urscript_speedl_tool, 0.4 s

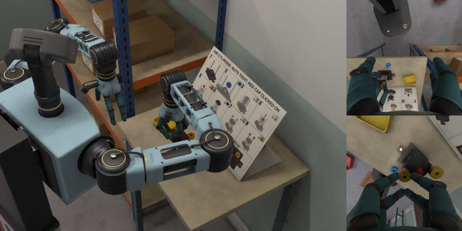R 1 1124 1078, -3 100 -8, 94 0 -34, 18, tips 19 -16 131, 19 18 131, -19 6 127, -19 -5 126. L -202 1023 1102, 0 100 0, -48 0 88, 112, tips 19 66 131, 19 -66 131, -19 -66 131, -19 66 131. Base. Camera 1255, 0 69 72, 100 -1 0

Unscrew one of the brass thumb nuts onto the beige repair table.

speedl(in_tool([0.015, 0.035, -0.001, -0.18, 0.00, -2.20]), a=5) # right
rq_move(247) # right
set_thumb([0.000, 0.000, 0.000]) # right
set_index([0.000, 0.000, 0.000]) # right
set_middle([0.000, 0.000, 0.000]) # right
set_ring([0.000, 0.000, 0.000]) # right
speedl(in_tool([0.000, 0.000, 0.000, 0.00, 0.00, 0.00]), a=5) # left
rq_move(0) # left
set_thumb([0.000, 0.000, 0.000]) # left
set_index([0.000, 0.000, 0.000]) # left
set_middle([0.000, 0.000, 0.000]) # left
set_ring([0.000, 0.000, 0.000]) # left
set_base([0.000, 0.000, 0.000])
